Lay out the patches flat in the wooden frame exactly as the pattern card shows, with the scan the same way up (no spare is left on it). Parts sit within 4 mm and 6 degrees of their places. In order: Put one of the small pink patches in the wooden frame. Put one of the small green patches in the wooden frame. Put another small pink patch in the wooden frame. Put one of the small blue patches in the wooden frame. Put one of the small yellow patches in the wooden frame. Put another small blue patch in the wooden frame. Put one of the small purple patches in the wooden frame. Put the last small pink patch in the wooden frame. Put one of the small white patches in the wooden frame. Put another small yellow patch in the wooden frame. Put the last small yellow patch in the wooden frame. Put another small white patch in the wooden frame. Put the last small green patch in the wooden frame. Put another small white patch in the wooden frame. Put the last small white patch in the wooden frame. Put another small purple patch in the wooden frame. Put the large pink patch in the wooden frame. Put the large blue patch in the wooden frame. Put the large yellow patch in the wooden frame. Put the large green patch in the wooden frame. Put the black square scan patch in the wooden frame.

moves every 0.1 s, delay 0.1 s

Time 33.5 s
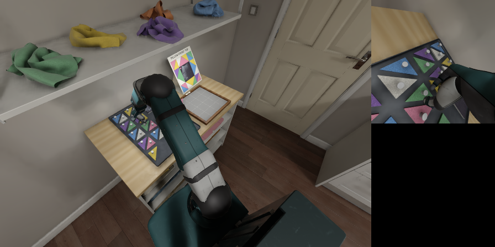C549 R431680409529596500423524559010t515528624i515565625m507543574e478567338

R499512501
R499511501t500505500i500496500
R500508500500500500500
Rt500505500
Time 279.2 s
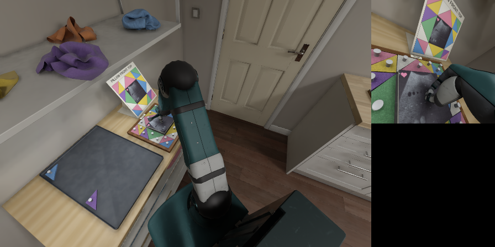C549 R459679410496600500467498594000t515535625i516557626m507544563e494557336

R501504499
R501506500501500501500
R500506501
R500506500
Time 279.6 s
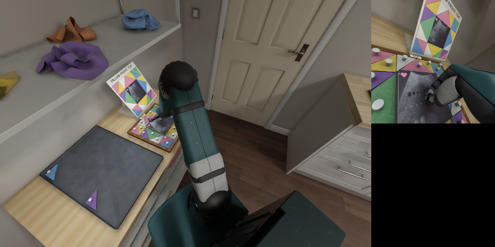C549 R459681410494600503468496595000t515535625i516557626m507544563e494557336

R500505500500500500500
R500505500
R500503500
hold
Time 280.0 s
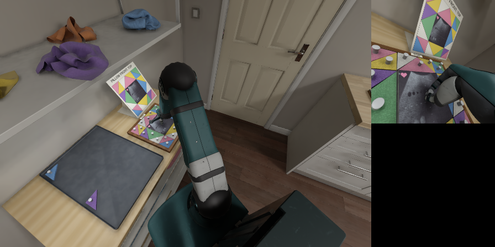C549 R459683411494600503468495595000t515535625i516557626m507544563e493559338

hold
R500500500
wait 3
R500500500t501505498i501494498
Rt501500500i500499500
Rt500498500i500502500
Rt500496500i499504500
Rt500493500i499508499m500500502
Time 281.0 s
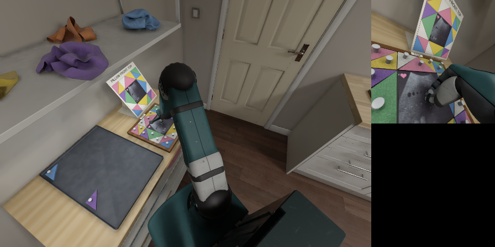C549 R459684411494600503468495595002t515534625i516558626m507544563e493559338

Rm500499505
Rt500498500i500504500m500499504
Ri500501500m500500507
R500494500t500500499
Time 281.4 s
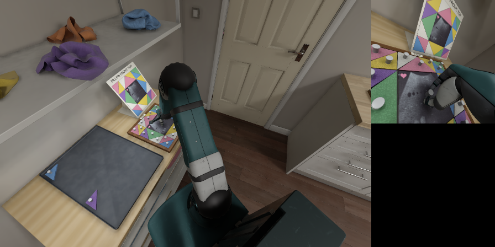C549 R459684411494600503468495595011t515528625i515565626m507543567e493559338

R500484500m500500505
R503469499
R507454497500501500500m499500502
R519448492499502499500t500488501i500512500
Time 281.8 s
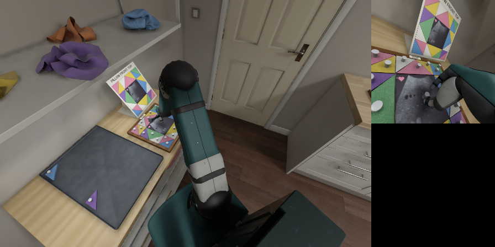C549 R459677410494600503468495595011t515528624i515565626m507543573e495555334

R535452486499503497500t500486501i500514500
R545460483498504497500t500488500
R549467482498505497500
R543476484498505497500
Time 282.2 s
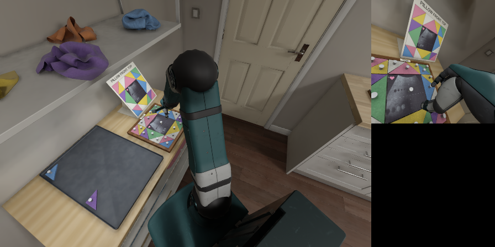C549 R471658405496600502472497596029t515516625i515578626m506543574e504543319

R532484488498504497500
R520491494
R510496498
hold
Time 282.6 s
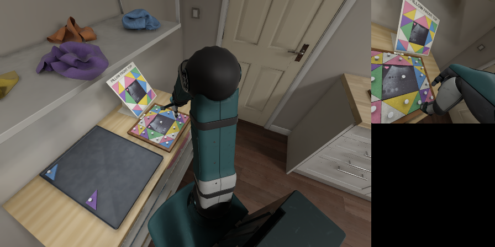C549 R484650400500600500478499598032t515514624i515579626m506543574e509537309

hold
hold
hold
hold
